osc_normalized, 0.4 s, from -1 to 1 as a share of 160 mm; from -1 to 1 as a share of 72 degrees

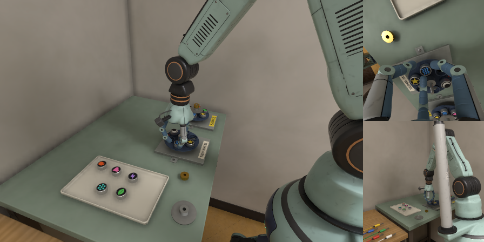R 402 -28 73, 0 -1 -100, 77 -64 1, 35, tips 0 -25 146, 22 12 146, -22 13 146. Base. Camera 171 424 456, 38 -77 -51, -88 -47 7

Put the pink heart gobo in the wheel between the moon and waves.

[0.376, 0.566, -0.010, 0.007, 0.001, 0.191, 0.49, 0.000, 0.000, 0.000, 0.000, 0.000, 0.000, 0.000, 0.000, 0.000, 0.000, 0.000, 0.000]
